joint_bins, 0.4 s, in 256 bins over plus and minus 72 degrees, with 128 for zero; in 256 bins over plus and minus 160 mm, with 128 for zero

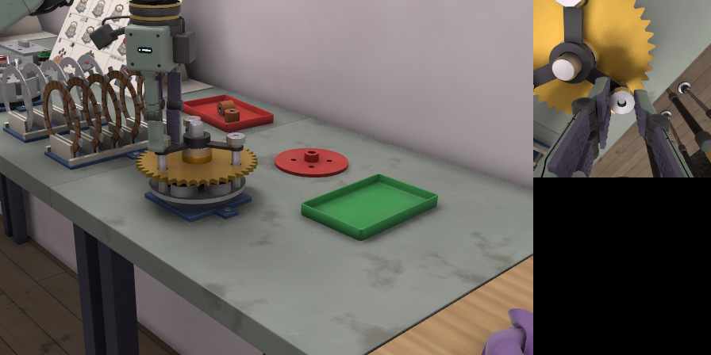R joints -16 105 68 124 65 99 134, 462 -273 112, 0 0 -100, -91 -41 0, 23. Torso joints 580. Base. Camera -193 -908 417, 76 53 -38, 58 -81 1

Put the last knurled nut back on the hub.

131 121 125 128 131 135 171 82 128 128 128 128
